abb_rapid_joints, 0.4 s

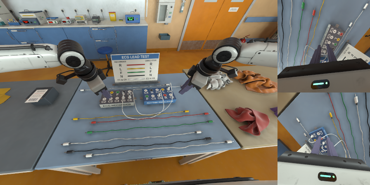R joints 116 61 -117 111 90 -67 -7, 504 -279 174, 31 8 -95, -80 56 -21, 24. L joints 107 41 -105 109 88 -70 9, 500 137 175, 28 -11 -95, 83 52 18, 24. Torso joints 365. Base. Head -4 46. Camera 150 -6 536, 70 -5 -72, -7 -100 0
T_ROB_R: MoveAbsJ [116.1,60.5,-116.7,110.6,89.9,-66.7,-7.0], vmax, fine, tool0;
T_ROB_R: g_MoveTo 24.1;
T_ROB_L: MoveAbsJ [106.9,40.9,-104.9,109.0,88.1,-70.3,9.4], vmax, fine, tool0;
T_ROB_L: g_MoveTo 24.5;
Set_torso [365.2];
Set_base [0.0,0.0,0.0];
Set_head [-4.2,45.8];

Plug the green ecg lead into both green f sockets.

T_ROB_R: MoveAbsJ [118.1,60.4,-119.9,111.6,88.1,-78.2,-16.8], vmax, fine, tool0;
T_ROB_L: MoveAbsJ [109.2,36.9,-108.2,109.7,91.7,-81.1,3.4], vmax, fine, tool0;
Set_torso [364.3];
